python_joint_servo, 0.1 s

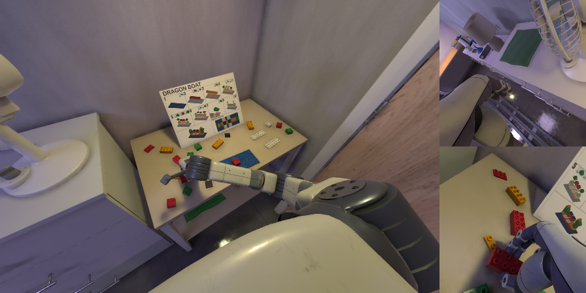R joints 25 27 -50 119 7 -86 58, 488 -78 27, 5 8 -100, 100 -2 5, 27, tips 15 25 124, 24 66 126, 6 67 125, -10 40 64, -21 39 58. L joints -4 143 56 115 124 -115 112, 323 242 522, -5 4 -100, -45 -89 -2, 96, tips 15 12 123, 21 -106 124, 4 -106 125, -13 -107 122, -28 -104 102. Torso joints 631. Base. Head -29 48. Camera 119 -38 601, 58 -33 -74, -49 -87 0
right.servo_j([0.440, 0.471, -0.871, 2.073, 0.119, -1.509, 1.018])
right.gripper.move(0.027)
right.move_thumb(0.015, 0.025, 0.124)
right.move_index(0.024, 0.066, 0.126)
right.move_middle(0.006, 0.067, 0.125)
right.move_ring(-0.010, 0.040, 0.064)
right.move_little(-0.021, 0.039, 0.058)
left.servo_j([-0.069, 2.500, 0.976, 2.004, 2.157, -2.012, 1.951])
left.gripper.move(0.096)
left.move_thumb(0.015, 0.012, 0.123)
left.move_index(0.021, -0.106, 0.124)
left.move_middle(0.004, -0.106, 0.125)
left.move_ring(-0.013, -0.107, 0.122)
left.move_little(-0.028, -0.104, 0.102)
torso.move(0.631)
base.move(0.000, 0.000, 0.000)
head.move(-0.511, 0.840)

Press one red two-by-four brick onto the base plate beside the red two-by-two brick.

right.gripper.move(0.011)
right.move_thumb(0.018, 0.052, 0.116)
right.move_index(0.022, 0.052, 0.122)
right.move_middle(0.005, 0.055, 0.121)
right.move_ring(-0.010, 0.040, 0.061)
right.move_little(-0.020, 0.040, 0.055)
head.move(-0.509, 0.840)
